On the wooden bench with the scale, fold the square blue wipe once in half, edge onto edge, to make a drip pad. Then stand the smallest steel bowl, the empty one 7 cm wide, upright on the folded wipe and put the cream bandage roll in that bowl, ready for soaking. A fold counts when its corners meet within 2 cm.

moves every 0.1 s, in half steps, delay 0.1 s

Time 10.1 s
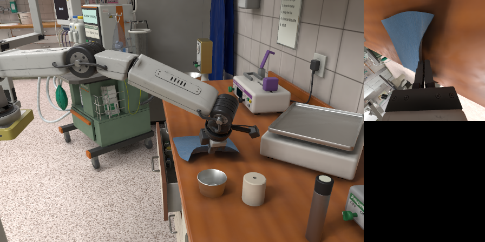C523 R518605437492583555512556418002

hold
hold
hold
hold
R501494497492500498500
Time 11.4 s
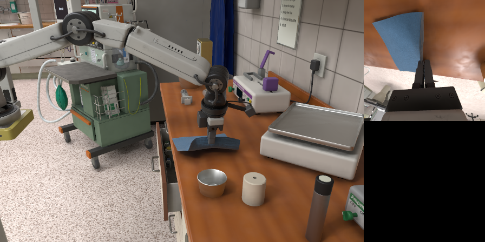C523 R517597439498599517515517403002

R496480531463500495500
R494482535465498494500
R494488535466498495500
R494494532466500495500
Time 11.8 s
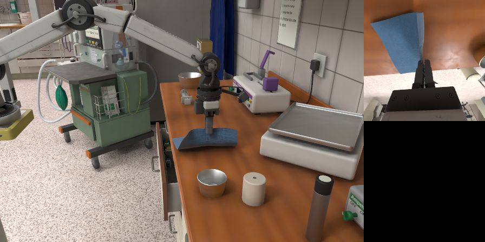C523 R516593446502600490517490402002

R495500525463500495500
R496502517463500495500
R499504513465500494500
R499504513465500494500
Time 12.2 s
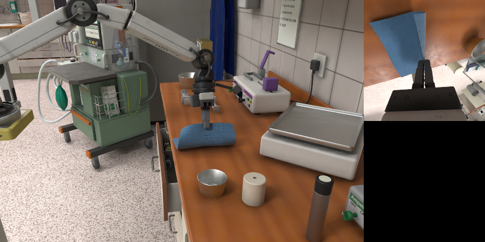C523 R515593451506593465516464408002

R497504514465500494500
R499504513465500494500
R497506514465500494500
R496506517465500494500
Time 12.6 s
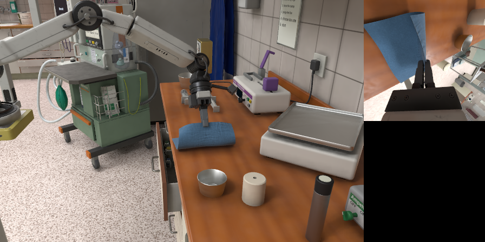C523 R515594454510581442513441420002

R497508518465500494500
R497510521465500494500
R496514524465500494500
R495522529466500495500
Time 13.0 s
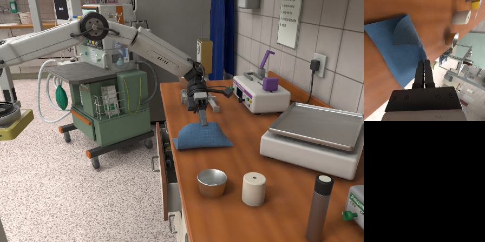C523 R514596458513562423510422439002

R494528532472500497500
R495530529482500497500
R495528522492500498500
R498518511
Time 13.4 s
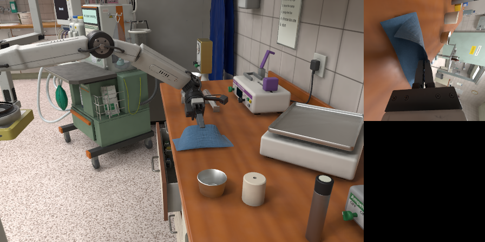C523 R513602465515547413508412453002

hold
hold
hold
R501498497500500500514
R502498492500500500530
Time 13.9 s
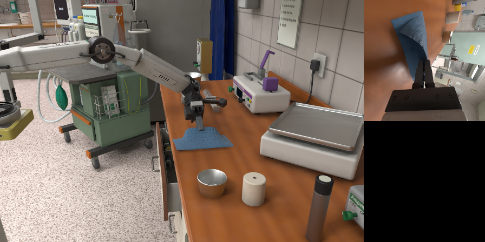C523 R513603466515547413508412454002

R501496487
R503496486500500500511
R504498491
R501500494
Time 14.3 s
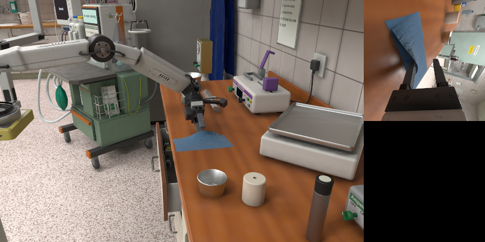C523 R513603463515547413508412454036

hold
hold
hold
R498500508
R497500518500500500497
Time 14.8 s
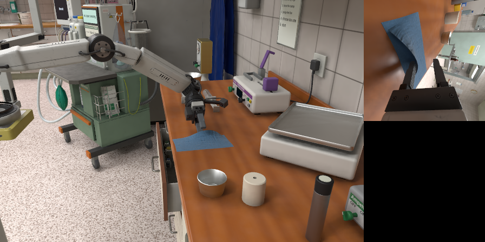C523 R513603463515547413508412454036

R496500527503500501500
R495498529508500502494
R495492529519500504500
R496484527529500505497
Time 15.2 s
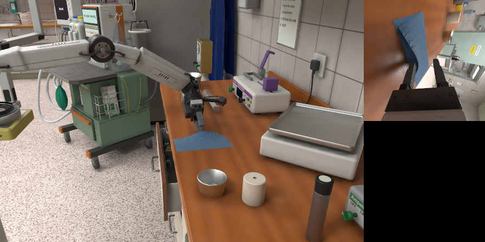C523 R512602468514551415509414450030

R497476521534500505500
R497472514535500506500
R498472508535500506500
R500474504537500505500
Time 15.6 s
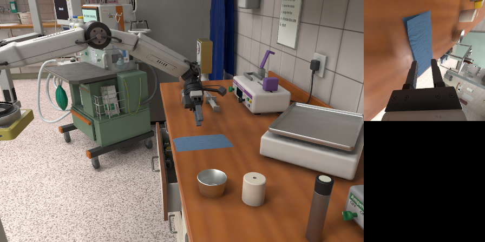C523 R512597472512571431512430430028

R500480500534500505500
R499486498528500506500
R501492497517500504500
hold
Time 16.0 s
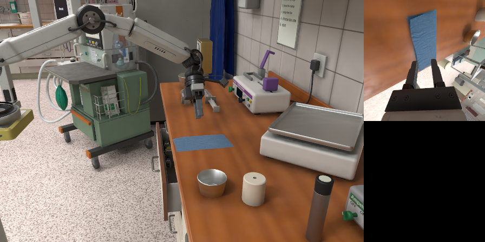C523 R512593473509585449514448416028

hold
hold
R499502484501502502500
R501502464506502501500
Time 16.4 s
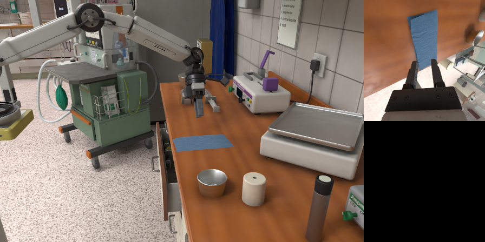C523 R512593471508586450514449415028

R502500437510502501500
R502498418513502501500
R502498404515502502500
R503500396517504504500
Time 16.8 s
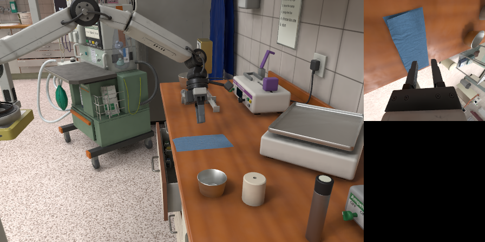C523 R512593455507590458513457411028

R503500394517504504500
R502500395518504503500
R502498395517504501500
R503498394517504501500
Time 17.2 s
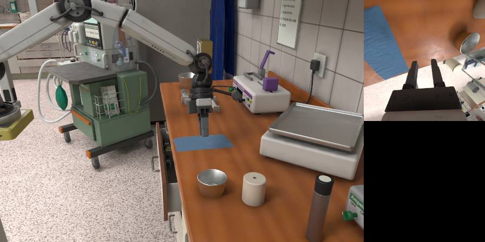C523 R513593431504595470511470405028

R504498395515502502500
R503500401515502502500
R502504421513502501500
R501512442507502500500
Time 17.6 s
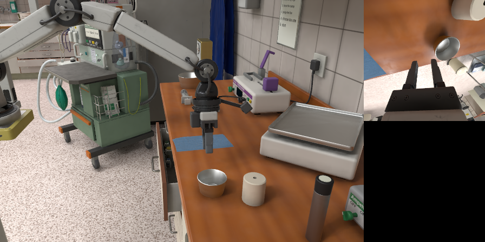C523 R513593411502598481510481402028

R501514464503502501500
R500512478
hold
R502502499
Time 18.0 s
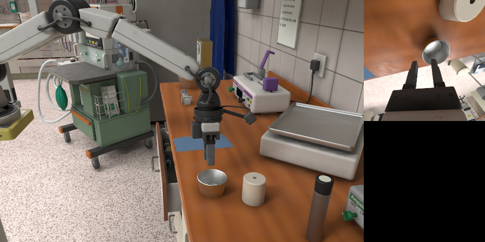C523 R513596405501598483509483402028

hold
hold
R502510499
R503520498
R503530498
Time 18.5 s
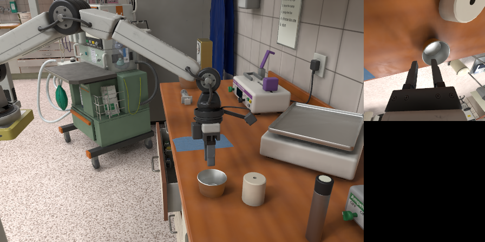C523 R514597405502598482509482402028

R502534499
R500530500
R500524500
R500514500
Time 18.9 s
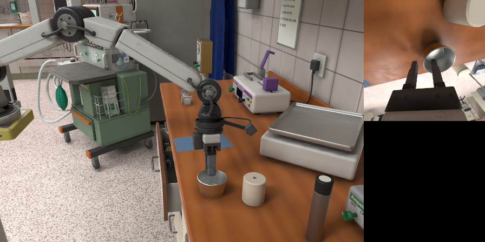C523 R514604405501598482509482402028

hold
hold
R500500500500500500472
hold
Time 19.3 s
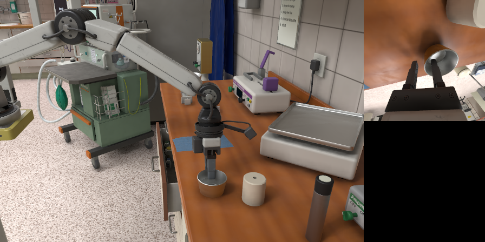C523 R514605405502598482509482402027

hold
hold
hold
hold
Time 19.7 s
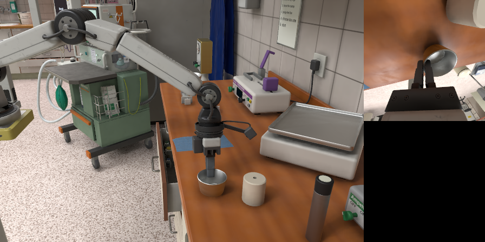C523 R514605405502598482509482402004

R500486500
R500470507
R499460529
R499458555
R498474579
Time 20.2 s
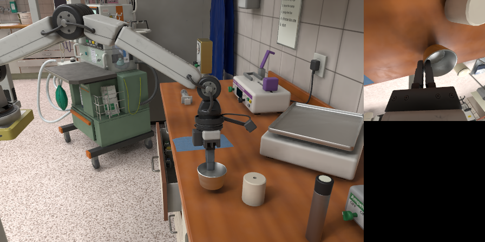C523 R514599409502598482509482402004

R496490595
R495500600
R495500600
R496500602
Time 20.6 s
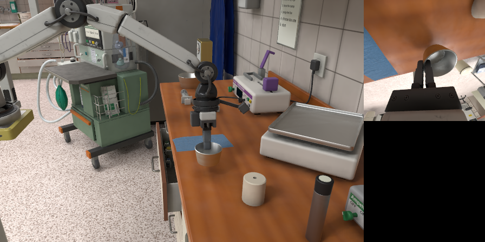C523 R513596429501598482509482402004

R496500602
R496500602
R497500599
R496506595
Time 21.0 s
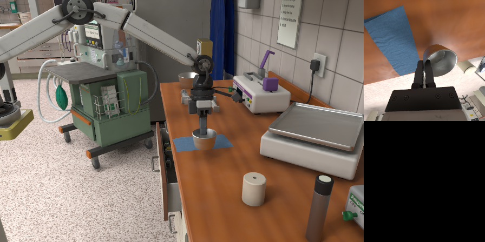C523 R512596452502598482509482402004

R497514588
R498528560
R498536530
R499530510
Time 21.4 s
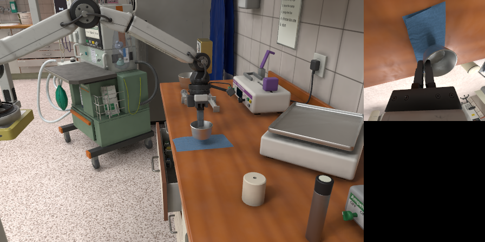C523 R512601467501598482509482402004

R501520502500500500520
R502512499
hold
R500500500
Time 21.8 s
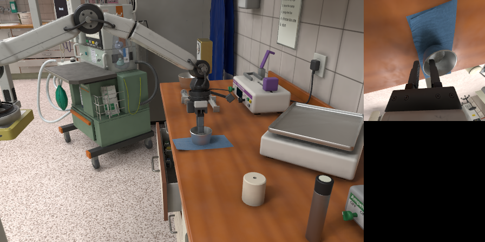C523 R512605468501598482509482402024

hold
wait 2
R500484500
R501464497502500499503
R505444482502500496500
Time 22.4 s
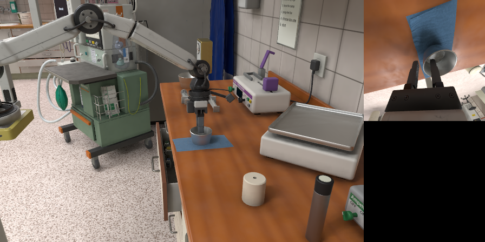C523 R512602468502598482509482402024

R513436461504502495509
R522456434504504491500
R529482408506506487515
R534496397507506486500
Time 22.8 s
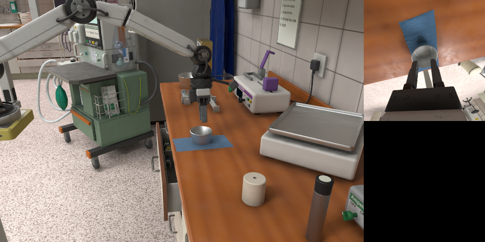C523 R515592457507599485506485401039

R537498394506506484507
R535500395505508482500
R536500396507508481506
R536498396506508484500
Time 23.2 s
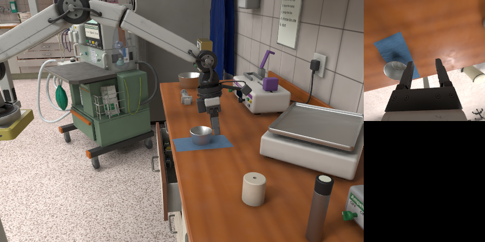C523 R523591434518598490499490401052

R535498395506508484506
R535498395505508482500
R534498397505508482506
R534498400504508483500
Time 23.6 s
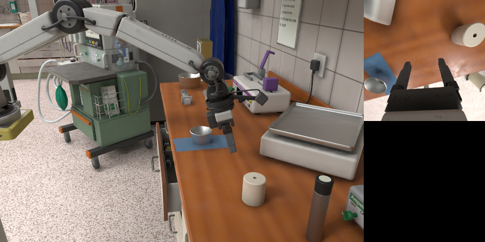C523 R531591412530595493492495400064

R533498403504508483503
R527498419503506486500
R519498440501506490500
R512500464501504494500
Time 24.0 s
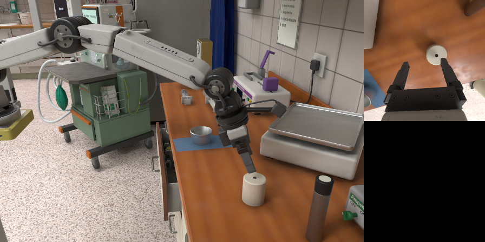C523 R537590393540592494486499401067

R507500477502502496500
R505500490
R502500496
hold
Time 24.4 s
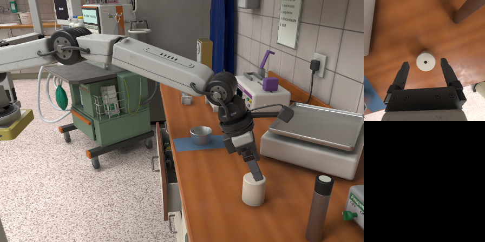C523 R539590388542591494485500401067

hold
R500508500
R498518501
R498530501
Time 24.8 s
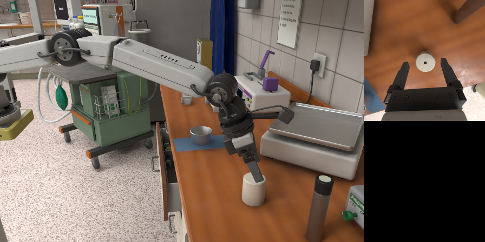C523 R538592388542591494485500401067

R498534501
R498532501
R498524501
R500512500
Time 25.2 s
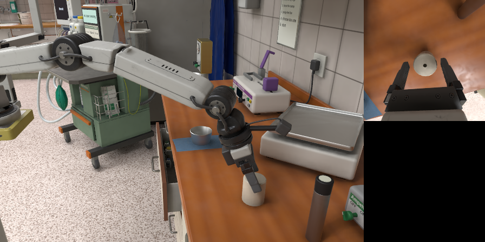C523 R538599388542591494485500401067

hold
R500500500
R500500500500500500476
hold
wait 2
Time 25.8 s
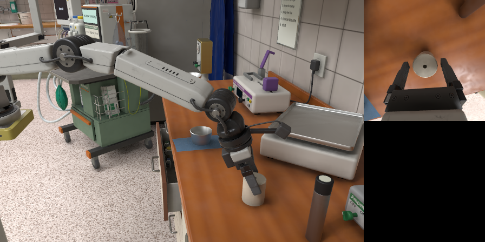C523 R538599388542591494485500401067

hold
hold
hold
R500500500500500500493
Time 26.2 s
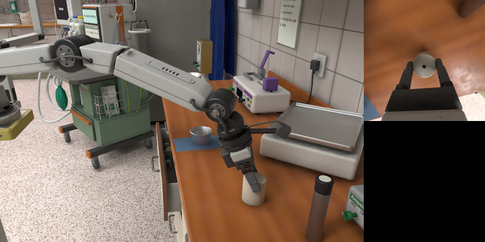C523 R538599388542591494485500401046

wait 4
R500486500
R499468503
R496444512
R490432525
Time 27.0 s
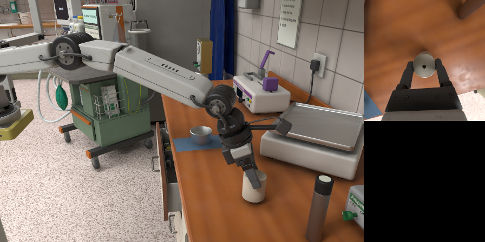C523 R538595389542591494485500401046

R482446550
R475472573
R470490588
R468498594
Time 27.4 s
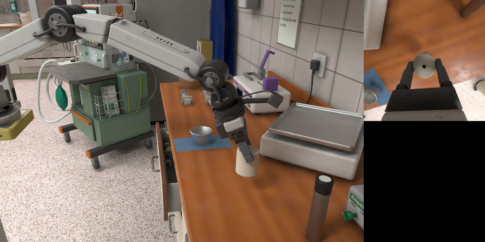C523 R534585401542591494485500401046

R467500597
R465500598
R465502598
R465502598
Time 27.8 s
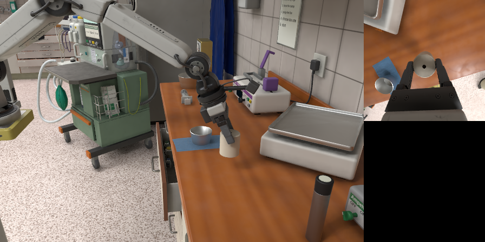C523 R526585422542591494485500401046

R467502597
R467500597
R468500594
R468502591
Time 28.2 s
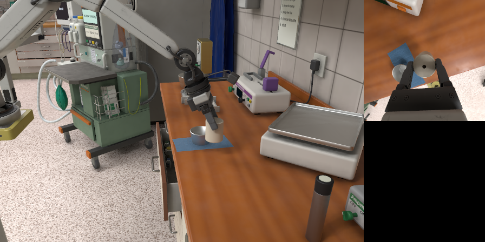C523 R519585443542591494485500401046

R473502577
R479500556
R486500537
R492500524
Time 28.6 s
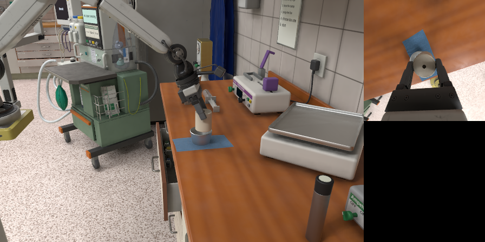C523 R513586458542591494485500401046

R496500512
hold
R501500502
hold
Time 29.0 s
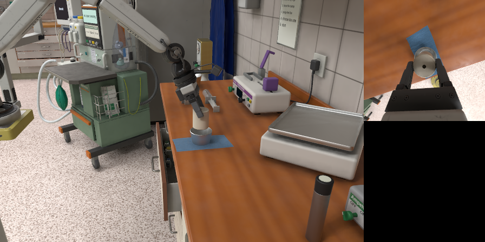C523 R513586461542591494485500401046

hold
R500508500
R499522498
R499536498
R499546498
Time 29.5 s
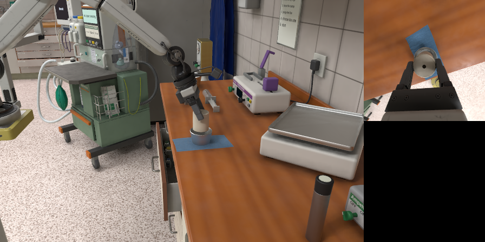C523 R513590461542591494485500401046

R500544500
R500536500
R500522500
hold
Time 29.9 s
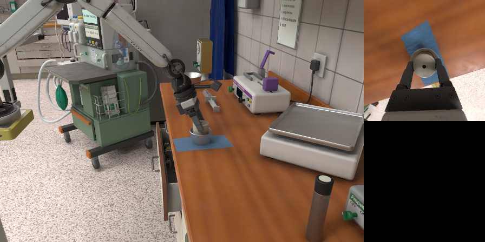C523 R513597461542591494485500401046

hold
hold
R500500500500500500518
hold
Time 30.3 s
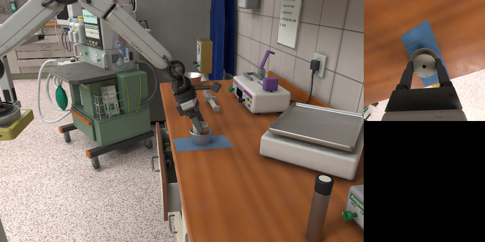C523 R513598461542591494485500401050

hold
R500500500
hold
R500490500
R500476500
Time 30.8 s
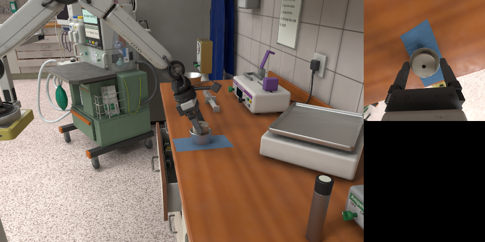C523 R513597460542591494485500401064

R498456501
R494438502
R485426502
R473428503
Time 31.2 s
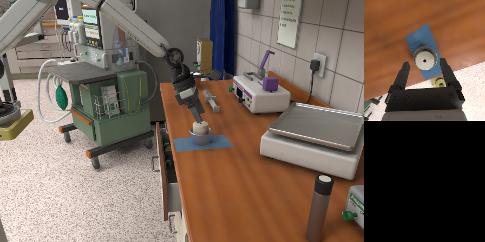C523 R511585461542591494485500401064

R472442504
R481460503
R489480502
hold
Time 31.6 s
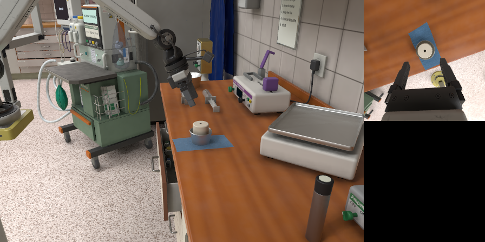C523 R507575461542591494485500401064

hold
hold
hold
hold
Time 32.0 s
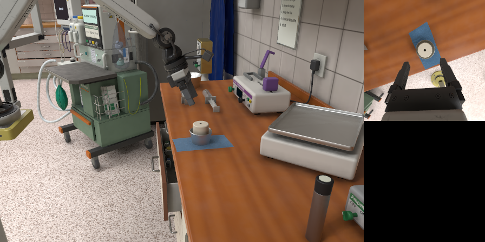C523 R507575462542591494485500401064

hold
hold
hold
hold
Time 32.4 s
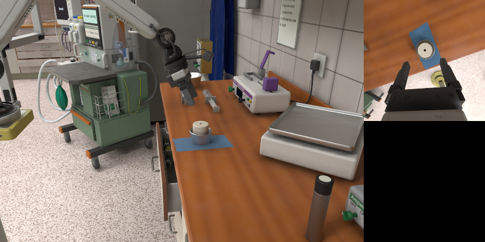C523 R507575461542591494485500401064

done
